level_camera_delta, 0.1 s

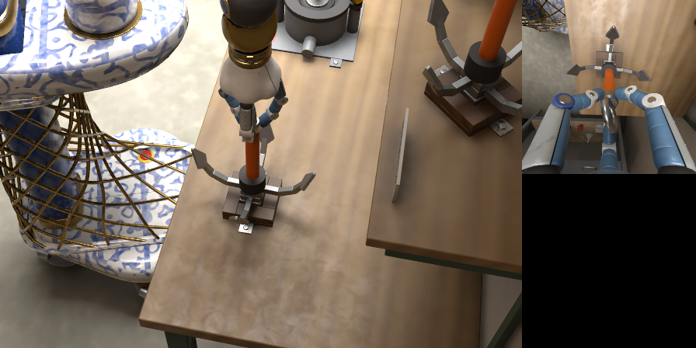R -13 905 745, 0 100 0, 78 -1 -63, 19, tips 0 -17 146, 16 9 146, -15 9 146. Base. Camera 1127, 0 81 58, 100 0 0

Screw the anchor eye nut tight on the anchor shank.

R501499501500556500485t500516492i478489487m521488487 B500500500
